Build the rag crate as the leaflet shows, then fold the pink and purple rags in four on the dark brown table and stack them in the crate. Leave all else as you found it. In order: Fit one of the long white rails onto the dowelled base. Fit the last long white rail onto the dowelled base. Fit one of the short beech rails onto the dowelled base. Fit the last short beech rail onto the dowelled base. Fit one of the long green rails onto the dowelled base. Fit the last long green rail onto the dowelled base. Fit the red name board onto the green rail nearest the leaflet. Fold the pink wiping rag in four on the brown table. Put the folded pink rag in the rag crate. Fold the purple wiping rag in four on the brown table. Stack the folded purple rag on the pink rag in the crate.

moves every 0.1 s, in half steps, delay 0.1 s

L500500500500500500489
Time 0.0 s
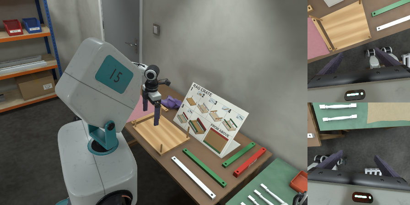C534 R617692330500600500545500411128e561646285 L509680484500600500546500411128e435608496

R496500500500510500500 L506504499502510499500
R487500500500524500500 L517512498506524495478
R481500499500532500500 L523516497507534492500
R478498498500536500500 L524516499507536492466
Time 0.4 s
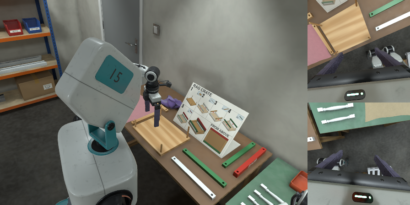C534 R615692330500600500535500406128e561646284 L511681483503600503535502406120e436608496

R479498499500536500500 L524516499509536491500
R479498499500536500500 L526516498508536489489
R479500499501536502500 L527516495506536490500
R479500499501534502500 L527516495504536491488
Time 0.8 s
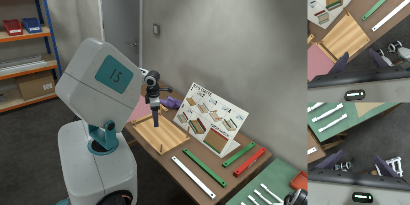C534 R611692330500600500508500400128e559647281 L517685483511599507508506401083e437610497

R479498499500534500500 L525516496503536489500
R479498499500536500500 L525516496502536487489
R479498499500536500500 L526516493502536487500
R479500499501536502500 L526516493502536487488
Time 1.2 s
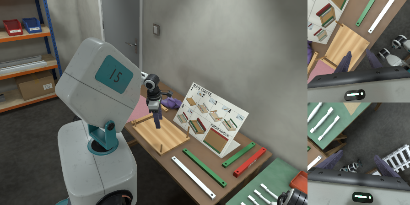C534 R606691330501600500481500402128e557647278 L523689482520598505481509402060e438613499

R479500499501534502500 L526516493502536487500
R479500499500534500500 L526516493501536488497
R479500499500536500500 L526516493501536488500
R481498499500536500500 L526516493498536488500
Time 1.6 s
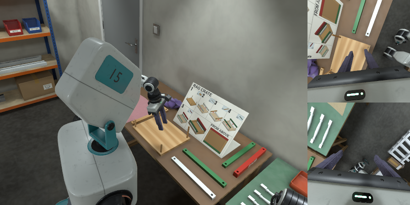C534 R602691330501600500455500410128e555647276 L528692480529596499456513411045e437617501

R481498499501534502500 L525516492498536488500
R479498499501534502500 L525516492496536488500
R479500499500536500500 L527516491496536488500
R479500499500536500500 L524514490495536487500
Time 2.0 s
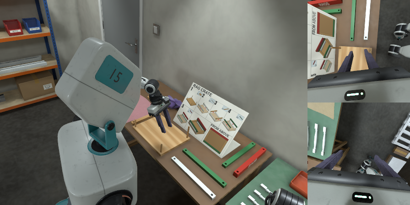C534 R598691329500600500436500423128e554648274 L533695478535593490437515424045e437622503

R479500499500536500500 L524514490494536489500
R479498499500536500500 L524516490493536490500
R479498499501534502500 L524518490493536490500e516514505
R479498499501534502500e491494491 L521516489493536490500e521502501
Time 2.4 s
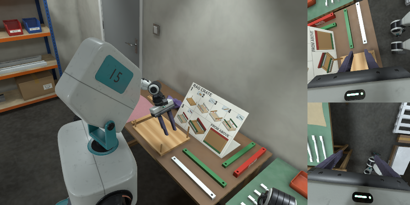C534 R594691329501600500417501444128e552648272 L539699476537590476420518443045e440627505

R486498498500526500500 L516510492495526491500e520498499
hold
L500500500499502498500
L500500500
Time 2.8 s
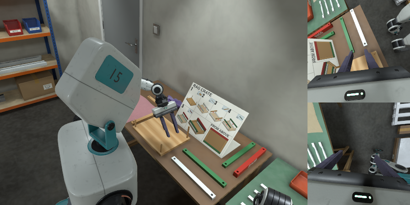C534 R591691329501600500408500460128e550647270 L542701475537586465412521458045e444627505

hold
B500500504
B500500514
B500500527
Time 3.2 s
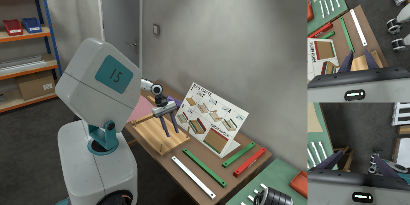C534 R591691330500600500409500459128e551647271 L541701475537586466412521457045e443628505

R499500503 L499500503 B500500540
B500500551
R499500503 L498500501 B500500561
R501500502 L498500501 B500500568
